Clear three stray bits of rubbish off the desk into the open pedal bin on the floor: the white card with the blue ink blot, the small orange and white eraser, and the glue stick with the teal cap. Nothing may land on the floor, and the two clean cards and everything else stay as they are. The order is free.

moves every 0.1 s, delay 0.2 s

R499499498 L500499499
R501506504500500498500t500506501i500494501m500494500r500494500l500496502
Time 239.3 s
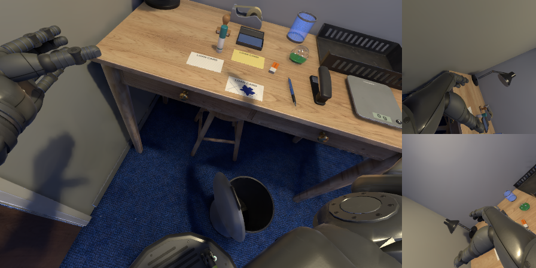C557 R550493345419502559558511580096t515488623i521606624m504606625r487607622l472604602e622551294 L458547316563496578575476438096t515512623i521394624m504394625r487393622l472396602e413607233

R503517513500499494500t500511501i500489501m500488500r500488500l500491504
R505529523500498490500t500511501i500488501m500488500r500488500 L499499499
R507537529500498487500t500512500i500488500m500488500r500488500l500496502
R508541532500498486500t500512500i500489500m500488500r500488500l501494503
R508542532500498486500t500512500i500490500m500488500r500488500l501489503
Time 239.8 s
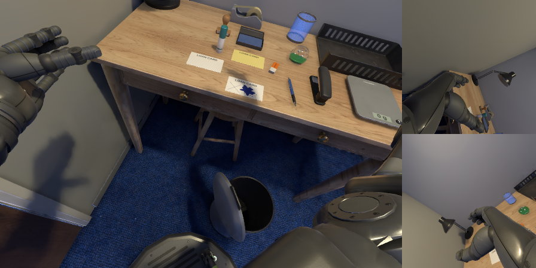C557 R552502352418510557558505582079t515500624i521593626m504594625r488594622l472596606e620559296 L458547317563496578575476439096t515512623i521394624m504394625r487393622l472396602e413607234

R508543532500499486500t500512500i500489500m500488500r500489500l500489502
R508543533500499485500t500510500i500495500m500498500r500495500l500491500
R507543533500498485500t500499500i500499500m500499500l500499500e498520490
R507543533500498485500t500501500i500498500m500498500r500498500l500496500
R506543533500498486500t501511498i500492499m500494499
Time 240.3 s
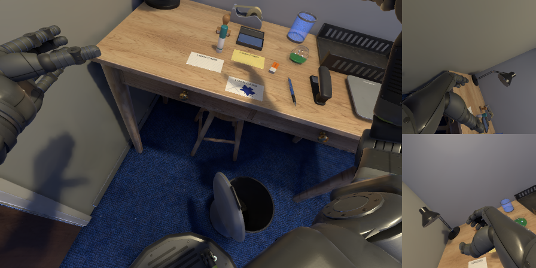C557 R556526370422531554554491583047t515517624i521578626m504580625r488579622l473582609e614579296 L458547316563496578575476439096t515512623i521394624m504394625r487393622l472396602e413607233

R504543533500498486500t500502500i500498500m500498500l500498500
R499543532499499485500t500507499i500496499m500497499l500499500
R493543531500499485500t499495500i500503500m500501500
R485541529500498485500t500496500
R479541529500498485500
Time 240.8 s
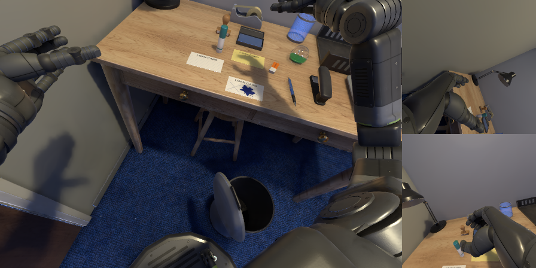C557 R558550387431551551547479586037t515522624i521573625m504575625r488577622l472579609e614583292 L458547316563496578575476439096t515512623i521394624m504394625r487393622l472396602e413607233

R475539527500498485500
R472538526500499486500
R473534522500499488500
R477526517501499490500
R485516510501499493500
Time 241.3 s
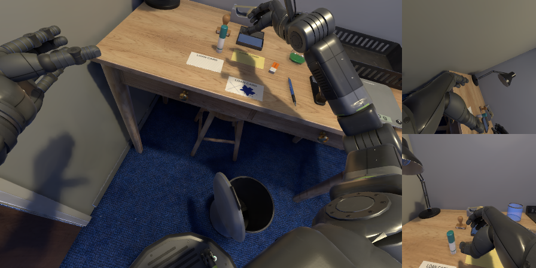C557 R547573402444568548537468588044t515517624i521576625m504577625r488577622l472579609e611580299 L458547316562496578575476439096t515512623i521394624m504394625r487393622l472396602e413607233

R493505504
hold
hold
hold
hold
hold
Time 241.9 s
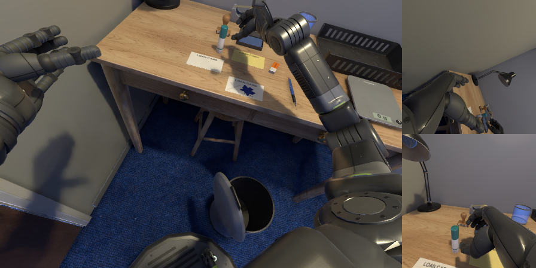C557 R542579406449572548533465588044t515517624i521576625m504577625r488577622l472579609e604584304 L458547316563496578575476439096t515512623i521394624m504394625r487393622l472396602e413607233

R500497498
hold
R500497498
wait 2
R492500503497500497500t500503500i500497500m500497500r500497500l500497500
R483503507494500494500i500499500m500499500
R479511511495500494500t500509499i500496500m500498500
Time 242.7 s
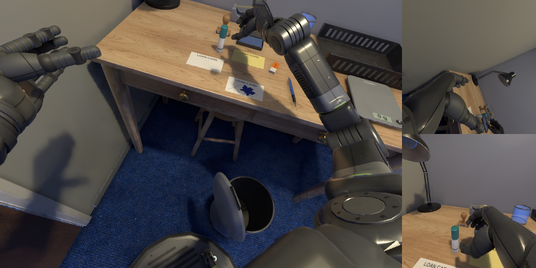C557 R542579406449572548533465588044t515517624i521576625m504577625r488577622l472579609e604584304 L458547316563496578575476439096t515512623i521394624m504394625r487393622l472396602e413607233

R481518512t500500501i500500501m500501500
R486520510t500505500i500496500m500498500
R490515508t500497501i500500499
R495507504t500498500i500500499
Ri500502500
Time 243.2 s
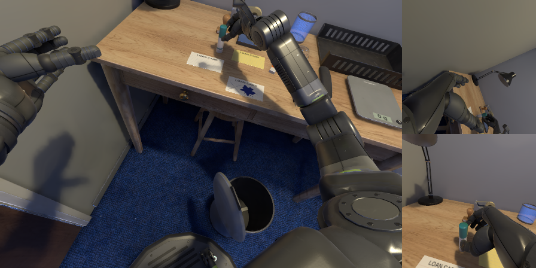C557 R534586411454578543531469590037t515522624i521573626m504575625r488574622l472576609e594586310 L458547316562496578575476439096t515512623i521394624m504394625r487393622l472396602e413607233

hold
hold
Rt500505500i500496500m500496500r500495500l500495500
hold
Rt500505500i500496500m500496500r500495500l500495500
Rt500504500i500496500m500496500r500495500l500495500
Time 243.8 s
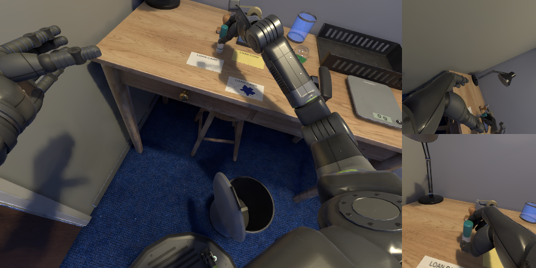C557 R533588413454578543531468590036t515521624i521573625m504572625r488573622l472575609e592588310 L458547316563496578575476439096t515512623i521394624m504394625r487393622l472396602e413607233

Rt500504500i500496500m500496500r500495500l500495500
Rt500504500i500496500m500496500r500495500l500495500
Rt500504500i500496500m500496500r500495500l500495500
Rt500499500i500501500m500496500r500495500l500495500
Rm500496500r500494500l500495500
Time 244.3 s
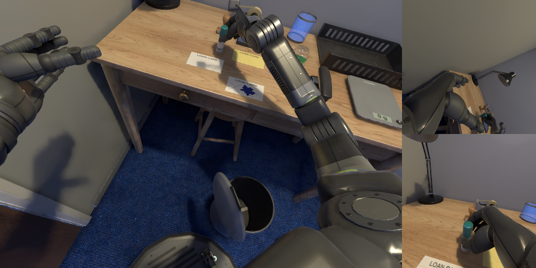C557 R533588413454578543531468590023t515528625i521567625m504565625r488564622l472566609e592588310 L458547316563496578575476439096t515512623i521394624m504394625r487393622l472396602e413607233

Rt500507498i500496499m500500499r500499500l500499500
Rt501515496i500492498m500500499
Rt500512497i500494499
R500493497t501511497i500494499m500497499
R501483495i499493499m500496499
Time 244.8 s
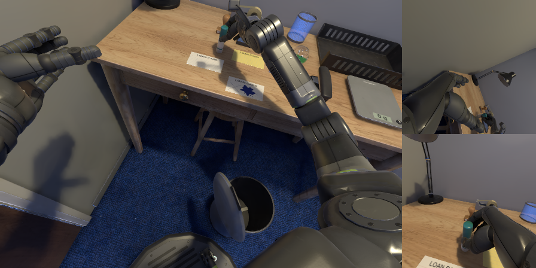C557 R533588413454578543531468590020t515530624i521566625m504564625r488559622l472561609e592588310 L458547316563496578575476439096t515512623i521394624m504394625r487393622l472396602e413607233

R502473493t502511497i499493498
R503469492i499492498m500496499e505487505
R502475493t502512497l500499500e504488504
R501487496
Rt502513497i500492498r500499500
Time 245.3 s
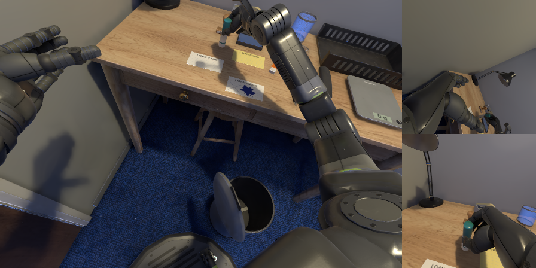C557 R534580411454578544531468590019t515530624i521566625m504564625r488560622l472562609e594584311 L458547316563496578575476439096t515512623i521394624m504394625r487393622l472396602e413607233

Rm500495498
Rt502514496i500491497
R499497498 L500498498
R500491498t502515496e494500500 L500492497501500500500e516504501
R500482498i499491498e489497498 L501484497e532503500
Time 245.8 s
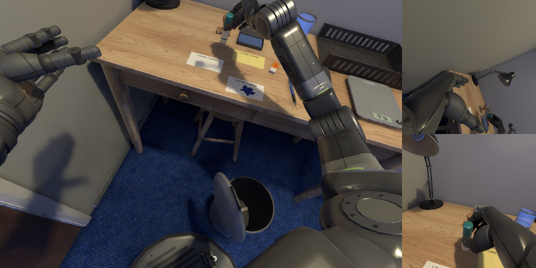C557 R534577410454578543531468590019t515531624i521565625m503563625r488559622l472561609e594583312 L458547316563496578575476439096t515512623i521394624m504394625r487393622l472396602e413607233

R501474498501500501500e486490496 L501476497e541495498
R501469497t503515495i499490497e485484496 L501471497501500501500e540487498
R500469497t503516495e484482497 L500470497e537483500
R499474499e486482497 L499475499e530482498
R498479500e488482496 L499479500e524481495
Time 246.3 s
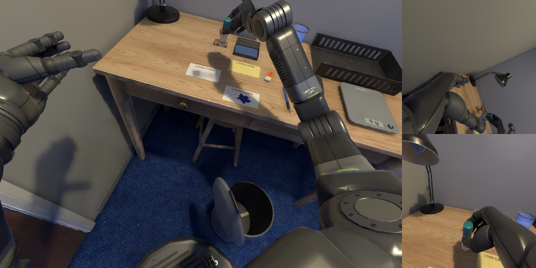C555 R531576414453577544531468590018t515531624i521565625m503563625r488559622l472561609e587588316 L455547320562496578575477438096t515512623i521394624m504394625r487393622l472396602e424614238

R499480500e490481495 L499480500e522481494
R499479499e490481495 L499479499e522480495
R500479498e489482495 L500480499e523480496
R500481499e488483495 L499481499499500499500e525480497
R499485500500500499500e487483494 L499484500e527481494
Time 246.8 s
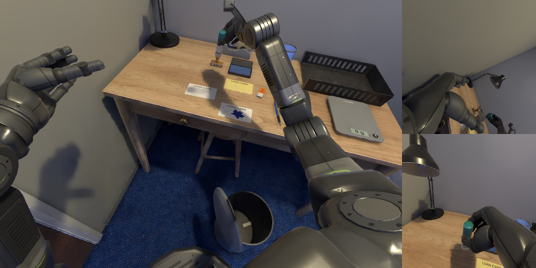C551 R525579422453577543530468590018t515531624i521565625m503563625r488559622l472561609e576592322 L450550327562496578576478439096t515512623i521394624m504394625r487393622l472396602e433619243

Re488489494 L499491500e527487493
R499498499 L499499500e520495496
R499501499499501500500
hold
R499496499500500500500
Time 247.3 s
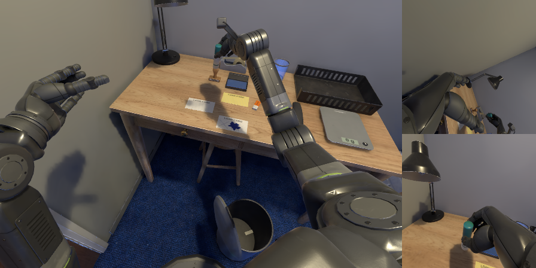C549 R522585428453577543529468590018t515531624i521565625m503563625r488559622l472561609e567597324 L447555333562496578576477439096t515512623i521394624m504394625r487393622l472396602e442622245

hold
R501497495
R506500484501499499500
R513504471501498498500
R519506458501497497500
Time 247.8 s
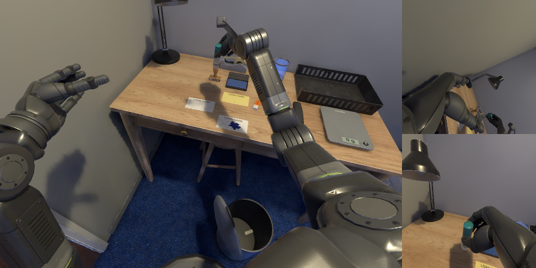C549 R522584427454578542530469590018t515531624i521565625m503563625r488559622l472561609e568597324 L447555333562496579576477439096t515512623i521394624m504394625r487393622l472396602e443622245

R523507450502496497500t501516495m501495498
R524509446502495497500
R524510446501495497500
R524509446501495496500
R524509446501495496500
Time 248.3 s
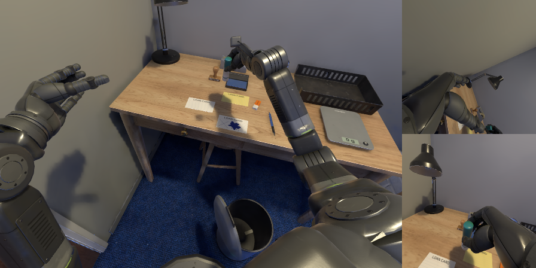C549 R532588407455578543524464590018t515531624i521565625m504563625r488559622l472561609e584605310 L447555333562496578576477439096t515512623i521394624m504394625r487393622l472396602e443622245

R524510446501495496500
R524511446501495496500
R524513447501496496500
R524516448501496496500
R522521450501495496500 L499499499
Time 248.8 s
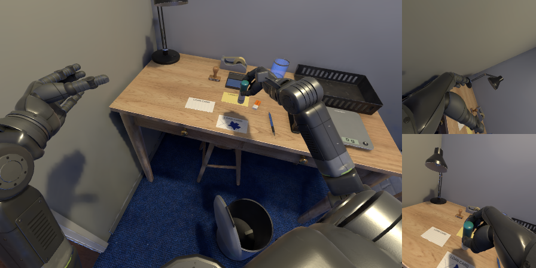C549 R544594380457580541514461591018t515531624i521565625m504563625r488559622l472561609e601610285 L447555333562496578576477439096t515512623i521394624m504394625r487393622l472396602e442622245

R521525452502494496500
R520531454502495496500
R519536458502495496500
R517541462501495496500
R516545467501495496500
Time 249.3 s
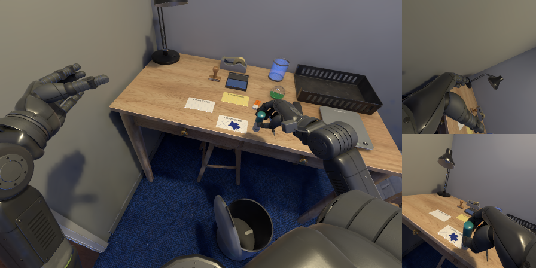C549 R556606355459582540503457590018t515531624i521565625m504563625r488559622l472561609e604613250 L447554333562496578576477439096t515512623i521394624m504394625r487393622l472396602e442622245

R513549472502495496500
R510552476502495496500
R508553480501496497500
R506555483501496497500
R506556485501496496500
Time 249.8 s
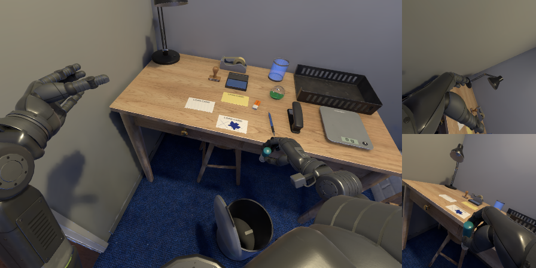C549 R563630338461583540492454589018t515531624i521565625m504563625r488559622l472561609e606601223 L447554333562496578576477439096t515512623i521394624m504394625r487393622l472396602e442622246

R506557486502496496500
R506555486502496496500t503516495i499489497
R506555486502496496500
R506555486501495496500
R505554486501495497500
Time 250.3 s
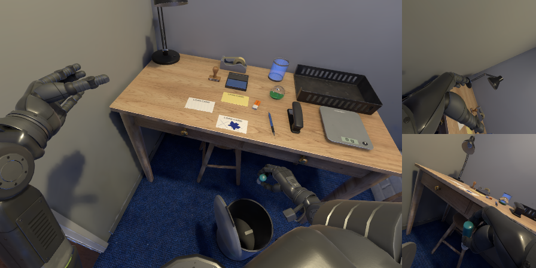C549 R567660330464585539483453587018t515531624i521565625m504563625r488559622l472561609e620587235 L447554333562496579576477439096t515512623i521394624m504394625r487393622l472396602e442622246

R506555486501496497500
R506556486502496496500
R505555487502496496500
R505556486501496496500
R506555486501496496500
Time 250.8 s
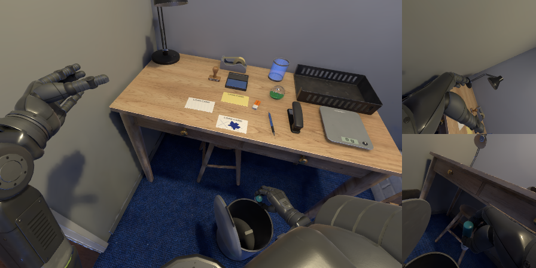C549 R571689323466585539474451583018t516531624i520565625m504563625r488559622l472561609e618596249 L447554333562496579576477439096t515512623i521394624m504394625r487393622l472396602e442622246

R506554486501496496500
R505545489501497496500
R504535491500498497500
R503520495
R501507498499499499500
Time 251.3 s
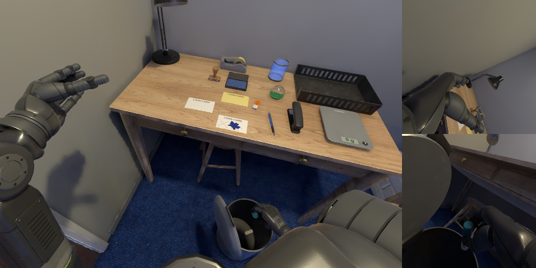C549 R574717316468586540465450579018t516531624i520565625m504563625r488559622l472561609e602615256 L447554333562496579576477439096t515512623i521394624m504394625r487393622l472396602e442622246

hold
R501499499500500499500
Rt501515495i500489497
R500499500
Rt501513496i500493498m500496498
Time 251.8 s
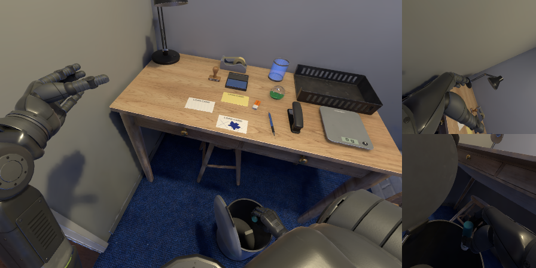C549 R574722314468587539463451579018t516531624i520565625m504563625r488559622l472561609e597619258 L447554333562496579576477439096t515512623i521394624m504394625r487393622l472396602e442622246

Rt500496501i500508500m500505500r500505501l500501500
Rt501468501i501541495m500532499r499524502l498511501
Rt501445491i501557486m500553492r499545497l494534497
Rt499443482i500550482m500555484r500556487l495551484
Rt498466484m500533486r501545482l499547476
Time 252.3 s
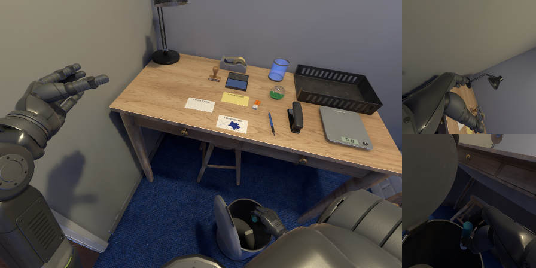C549 R575722314469587539463451579039t515522626i521579625m504574625r487567623l471564610e597619258 L447554333562496579576477439096t515512623i521394624m504394625r487393622l472396602e442622246

Rt499485489l500527480
Rt501492494m500506496r500510493l503511489
Rr500504497l502504495
Rt501499498
R499493501500501500500t500501500i500499501m500498501r500499501l501500499
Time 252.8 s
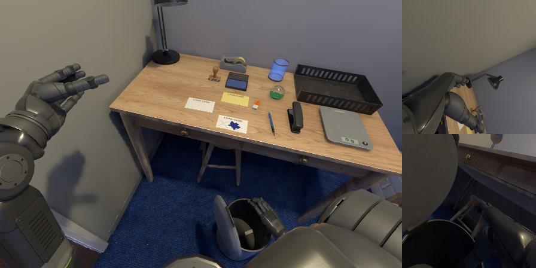C549 R575722314469587539463451579096t515465608i521629608m504628610r487629606l468622588e597619258 L447554333562496579576477439096t515512623i521394624m504394625r487393622l472396602e442622246

R497479504499502499500
R496464508499503498500
R494451510498504498500
R493444511498505498500e533461478
R491441512498505498500
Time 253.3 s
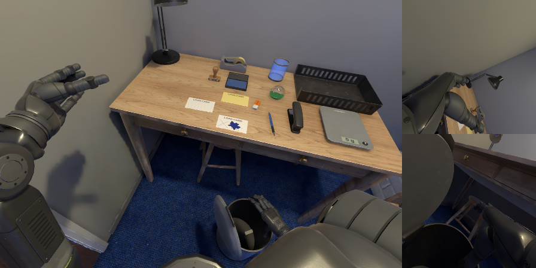C549 R574715316471587539465452581096t515465608i521628608m504628609r487629606l471621588e605613254 L447554333562496579576477439096t515512623i521394624m504394625r487393622l472396602e442622245

R490441513498505498500
R491442513498505498500
R491442512499505498500
R491442513499505498500
R491441513499505498500
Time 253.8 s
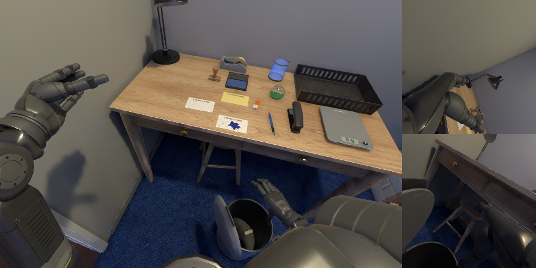C549 R571686322478590537470458586096t515465608i521628608m504628609r487629606l471621588e615596238 L447554333562496579576477439096t515512623i521394624m504394625r487393622l472396602e442622246

R492441513498505498500
R492443515497505498500
R491446518497506497500e468527502
R488449524497506497500e488523520
R484454530497507497500e502522539
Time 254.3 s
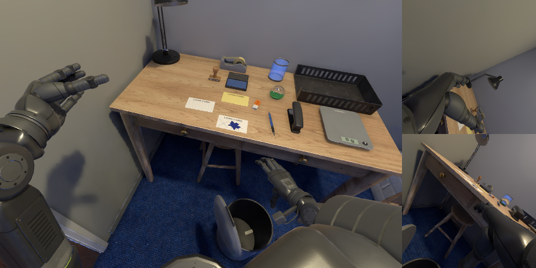C549 R567656329485592535476462589096t515465608i521628609m504628610r487629606l471621588e593608215 L447554333562496579576477439096t515512623i521394624m504394625r487393622l472396602e443622246

R480461538497507496500e501528556
R478470544497508496500e490533569
R475480548497507497500
R473490551497507497500
R473499552497506496500
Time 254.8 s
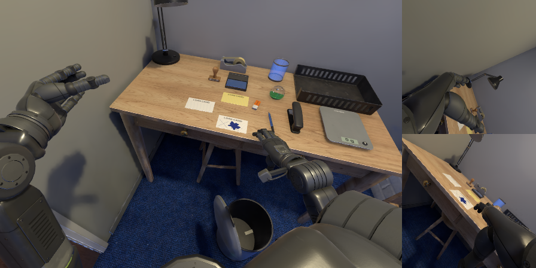C549 R560635345495595532486468594096t515465608i521628609m504628610r487629606l471621588e589622237 L447554333562496579576477439096t515512623i521394624m504394625r487393622l472396602e443622246

R474506551498506497500
R477509547498505497500
R481509537499503498500
R486507525500502499500
R492503511500501500500
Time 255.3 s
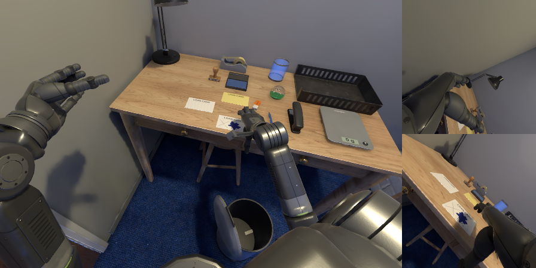C549 R548635370503596527495474596096t515465608i521628609m504628610r487629606l471621588e575630270 L447555333562496579576477439096t515512623i521394624m504394625r487393622l472396602e443622245

hold
hold
hold
R502510499500500499500
R504519499500501499500
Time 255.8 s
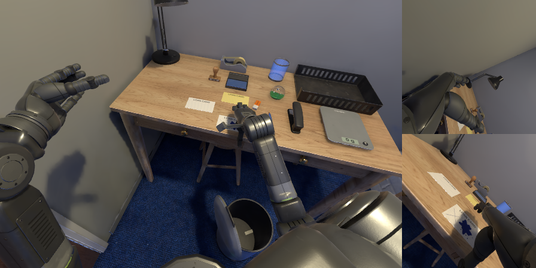C549 R544637377504597526497474597096t515465608i521628609m504628610r487629606l471621588e571630276 L447555333562496579576477439096t515512623i521394624m504394625r487393622l472396602e443622245

R504523499
R502519499
R500512499
hold
Ri500499501m501499501
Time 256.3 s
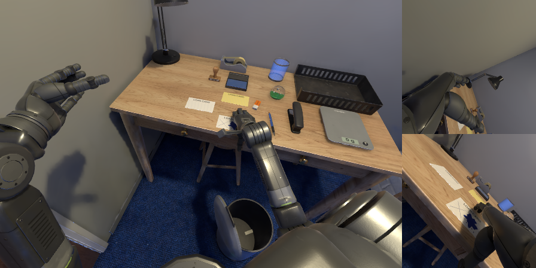C549 R546645377505597526498474597096t515465608i521628608m504628609r487629606l471621588e571631272 L447555333562496579576477439096t515512623i521394624m504394625r487393622l472396602e443622245

Ri500498501m501499502
hold
R499503496500499500500m501498502
R498505489503498500500i500498502
R497507484505497501500i500497502m501496502
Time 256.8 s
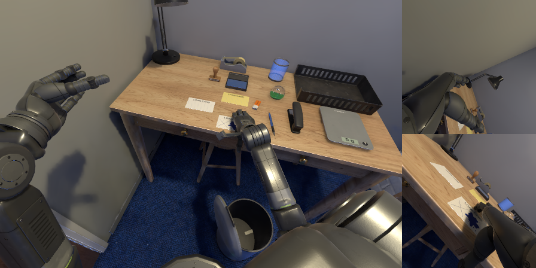C549 R546646378505596527498473596096t515465608i521629608m504630609r487629606l471621588e571631272 L447555333562496579576477439096t515512623i521394624m504394625r487393622l472396602e443622245

R496507482506497501500
R496507482506497500500
R497507482506496500500m500495502
R497507482506496500500i500496503
R497507482506497500500m500495503e507496474
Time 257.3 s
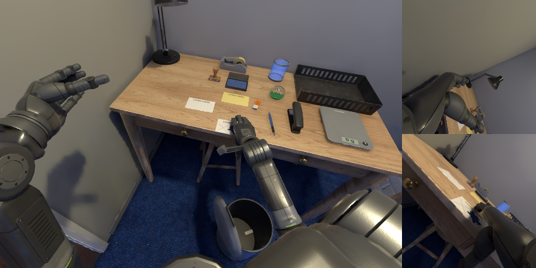C549 R544648371503592538493462592096t515465608i521629608m504630609r487629606l471621588e572632260 L447555333562496579576477439096t515512623i521394624m504394625r487393622l472396602e443622246

R497500486504498501500e510496483
R497488492i500495503m501495503
R498483498500499500500
R499487500i500501499m500500499
Ri500503498m499503498
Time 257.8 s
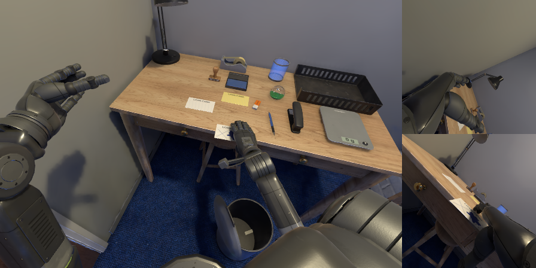C549 R543647365500589546490454588096t515465608i521625611m504625612r487629606l471621588e575631250 L447554333562496579576477439096t515512623i521394624m504394625r487393622l472396602e443622246

hold
Rm500502499
hold
hold
R499499500
R499499501
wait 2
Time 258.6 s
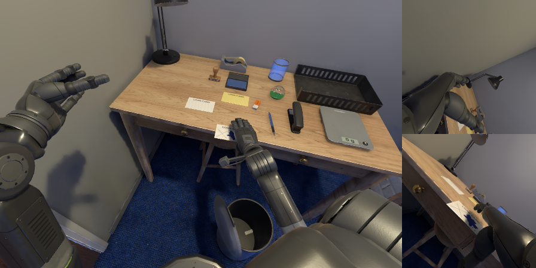C549 R543645365500589546489454588096t515465608i521627609m504628610r487629606l471621588e576630251 L447554333562496579576477439096t515512623i521394624m504394625r487393622l472396602e443622246

hold
Re508497503
Re523491509
Re534486514
Re536482517
Re535480519
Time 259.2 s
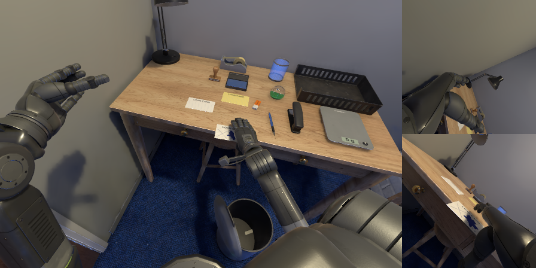C549 R543645365500589546490454588096t515465608i521627609m504628610r487629606l470622588e580629253 L447554333562496579576477439096t515512623i521394624m504394625r487393622l472396602e443622246

Re534478521
R499500499e532477523
Re530475524
Re527473526
Rr500499501l500500501e525471527
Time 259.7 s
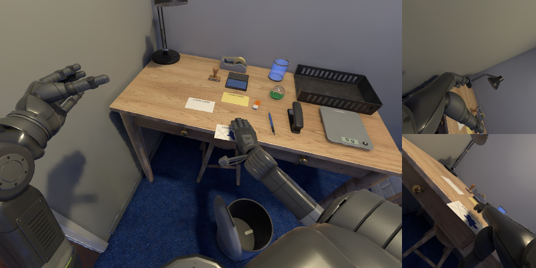C549 R543645365500589546490454588096t515465608i521627609m504628610r487629606l470622587e598619262 L447554333562496579576477439096t515512623i521394624m504394625r487393622l472396602e443622245

R499497500502500500500t500505505i500495505m500494505r500494505l501494507e516480518
R497492499506499501500t500511509i500489509m500489509r500488509l501489510e505494502
R495491498509499502500t500511508i500488509m500488509r500488509l501490509e497506489
R495491498510500502500t500509505i500486508m500488508r500488508l501490508
R496493498510500501500t500505503i500487507m500488507r500488507l501489507
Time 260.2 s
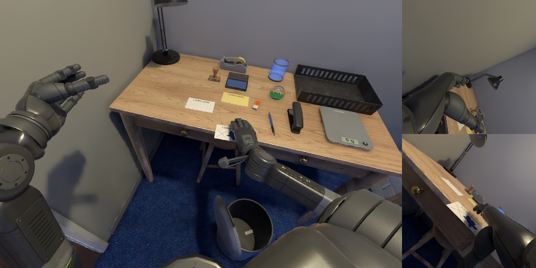C549 R543644365500587549490451587096t515470613i521622614m504622615r487623612l471616594e607609271 L447555333562496579576477439096t515512623i521394624m504394625r487393622l472396602e442622245

R496495498510499501500t500503502i500489506m500488505r500488504l500491506
R496496499510499502500t500503502i500491503m500488502r500488502l500492505
R496496500510500502500t500506504i500490502m500489501r500489500
R496496500510500502500t500508504i500490500m500488500r500487500l500494503
R496497500510500502500t500511504i500488500m500488500r500487500l500493503
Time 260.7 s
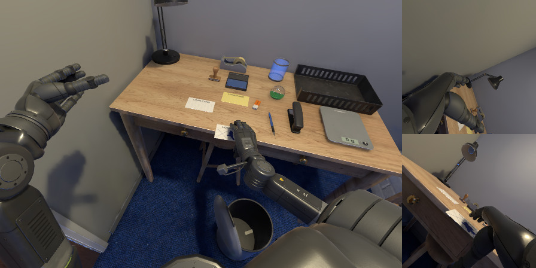C549 R541640365497577564490436576096t515481619i521603625m504603625r488602621l472600604e603615262 L447554333562496579576477439096t515512623i521394624m504394625r487393622l472396602e443622245

R496497499510500502500t500513502i500488500m500488500r500487500l501492503
R496497499510500502500t500510501i500487500m500488500r500488500l501490502e483511484
R495497499510500502500t500511500i500488500m500488500r500488500l500488501e484510486
R495498499510500502500t500512500i500488500m500488500r500488500l500488500
R496498498510500501500t500512500i500488500m500488500r500488500l500490500
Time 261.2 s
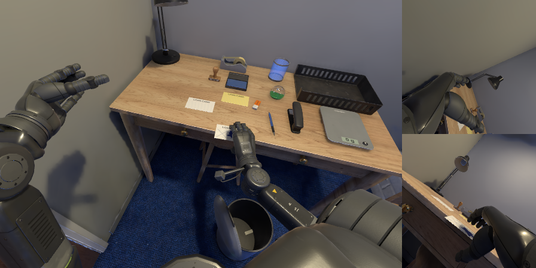C549 R539639365494564576493423564071t515497624i521584625m504583625r488582621l473588609e595621253 L447554333562496579576477439096t515512623i521394624m504394625r487393622l472396602e443622245

R497499498510500501500t500512500i500488500m500488500r500488500l500489500
R497499498508499501500t500512500i500489500m500490500r500495500l500489500
Rt500512500i500495500m500495500r500496500l500494500
R499499500501500500500t500512500i500497500m500497500r500498500l500495500
R499499500t500512500
